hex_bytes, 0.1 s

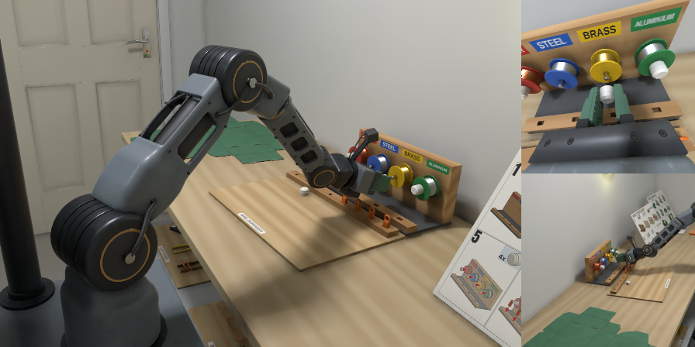R 287 427 1046, 83 34 43, 46 0 -89, 21. Base. Camera 1314, 1 37 93, 100 -2 0

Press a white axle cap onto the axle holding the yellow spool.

80E80382B80E7FF7FAFFF800800800
